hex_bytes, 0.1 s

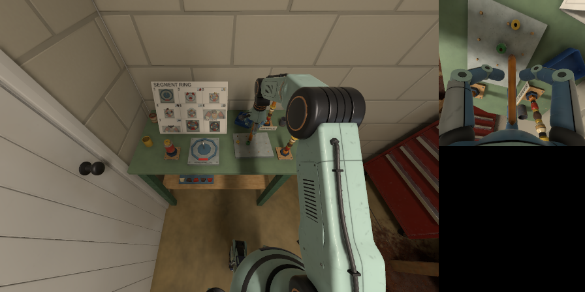R 185 601 538, -1 100 0, 16 0 99, 28, tips 0 -22 132, 19 11 132, -19 11 132. Base. Camera 713, 0 82 58, 100 0 0

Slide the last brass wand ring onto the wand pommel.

8007FD80C800800800CD0800800800800800800800800800800800800
